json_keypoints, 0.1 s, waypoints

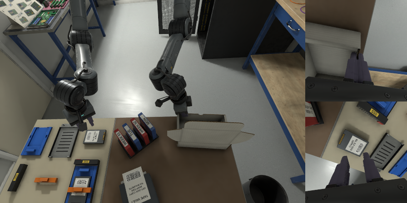R 644 -264 143, 4 -18 -98, 55 -82 17, 32. L 604 167 65, 6 26 -97, -98 18 -1, 3. Base. Camera 959 38 710, -57 -2 -82, 9 99 -9
{"right": {"points": [640.1, -242.5, 261.1, 630.0, -243.1, 138.7, 659.0, -285.8, 147.8]}, "left": {"points": [596.7, 136.0, 180.7, 592.4, 168.7, 64.8, 614.6, 164.6, 65.0]}, "base": [0.0, 0.0, 0.000]}

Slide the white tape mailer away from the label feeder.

{"right": {"points": [639.5, -242.8, 260.8, 629.1, -243.2, 138.4, 658.8, -285.5, 147.3]}, "left": {"points": [586.9, 138.2, 179.8, 568.8, 171.7, 63.7, 614.1, 166.3, 64.1]}, "base": [0.2, 0.4, 0.000]}
